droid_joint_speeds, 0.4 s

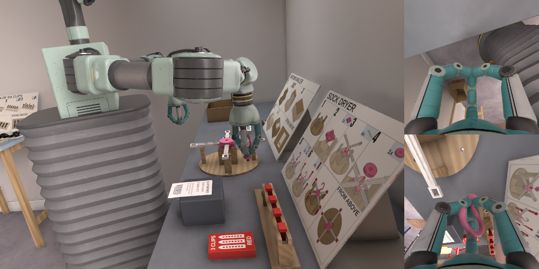R joints 84 55 -92 110 -128 102 -94, 459 -291 110, 1 0 -100, 46 -89 1, 3, tips 0 -9 146, 9 5 146, -9 5 146. L joints 87 46 -100 136 -131 100 -39, 347 179 108, 0 0 -100, -16 -99 0, 0, tips 0 8 133, 7 -3 133, -7 -3 134. Torso joints 380. Base. Camera 138 -1005 431, 24 92 -31, 95 -29 -12

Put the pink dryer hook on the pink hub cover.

[0.20, -0.55, -0.05, 0.03, 0.12, 0.06, -0.76, 1.00, 0.000, 0.000, 0.000, 0.000, 0.000, 0.000, 0.000, 0.000, 0.000, 0.00, 0.00, 0.00, 0.00, 0.00, 0.00, 0.00, 1.00, 0.000, 0.000, 0.000, 0.000, 0.000, 0.000, 0.000, 0.000, 0.000, -0.001, 0.000, 0.000, 0.000]
